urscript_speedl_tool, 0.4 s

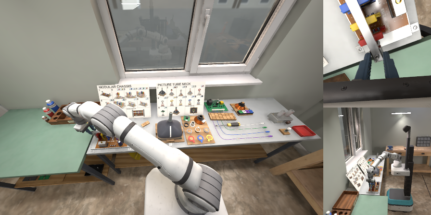R -497 668 410, -1 100 2, -24 1 -97, 22. Base. Camera 771, 0 72 69, 100 0 0

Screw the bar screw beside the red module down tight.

speedl(in_tool([0.004, 0.020, -0.131, 0.01, -0.13, -0.40]), a=5)
rq_move(101)
set_base([0.000, 0.000, 0.000])
